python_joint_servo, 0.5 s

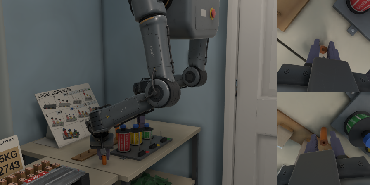R joints -5 -6 4 86 30 -79 95, 381 -274 835, 0 0 -100, -77 64 -1, 32. L joints -21 7 2 91 -46 -42 -18, 308 158 817, 25 -43 -87, -87 -50 0, 22. Torso joints 632. Base. Camera -547 1247 1347, 52 -84 -18, -85 -52 -2
right.servo_j([-0.083, -0.101, 0.072, 1.497, 0.530, -1.376, 1.663])
right.gripper.move(0.032)
left.servo_j([-0.360, 0.127, 0.033, 1.581, -0.810, -0.729, -0.313])
left.gripper.move(0.022)
torso.move(0.632)
base.move(0.000, 0.000, 0.000)

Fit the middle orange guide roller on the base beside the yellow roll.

right.servo_j([-0.085, -0.097, 0.067, 1.506, 0.536, -1.384, 1.663])
right.gripper.move(0.000)
left.servo_j([-0.359, 0.128, 0.031, 1.576, -0.806, -0.726, -0.317])
left.gripper.move(0.000)
